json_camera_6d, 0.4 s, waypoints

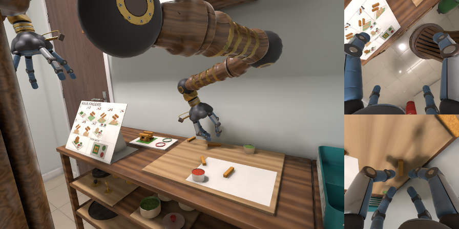R 209 102 957, 50 85 13, 71 -50 50, 51, tips 0 -36 179, 36 0 179, 0 35 179, -35 0 179. L -493 -132 727, 25 93 27, 84 -7 -54, 195, tips 0 110 179, 110 0 179, 0 -110 179, -110 0 179. Camera 411, -6 -97 -23
{"right": {"position": [0.209, 0.102, 0.957], "rotation": [-0.495, 0.157, 0.855, 0.708, -0.497, 0.501], "gripper": 0.051, "thumb": [0.000, -0.036, 0.179], "index": [0.036, 0.000, 0.179], "middle": [0.000, 0.035, 0.179], "ring": [-0.035, 0.000, 0.179]}, "left": {"position": [-0.493, -0.132, 0.727], "rotation": [0.483, -0.356, 0.800, 0.840, -0.068, -0.538], "gripper": 0.195, "thumb": [0.000, 0.110, 0.179], "index": [0.110, 0.000, 0.179], "middle": [0.000, -0.110, 0.179], "ring": [-0.110, 0.000, 0.179]}}

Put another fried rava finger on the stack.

{"right": {"position": [0.214, 0.105, 0.955], "rotation": [-0.479, 0.156, 0.864, 0.718, -0.495, 0.488], "gripper": 0.051, "thumb": [0.000, -0.036, 0.179], "index": [0.035, 0.000, 0.179], "middle": [0.000, 0.035, 0.179], "ring": [-0.035, 0.000, 0.179]}, "left": {"position": [-0.493, -0.132, 0.727], "rotation": [0.483, -0.356, 0.800, 0.841, -0.067, -0.537], "gripper": 0.195, "thumb": [0.000, 0.110, 0.179], "index": [0.110, 0.000, 0.179], "middle": [0.000, -0.110, 0.179], "ring": [-0.110, 0.000, 0.179]}}
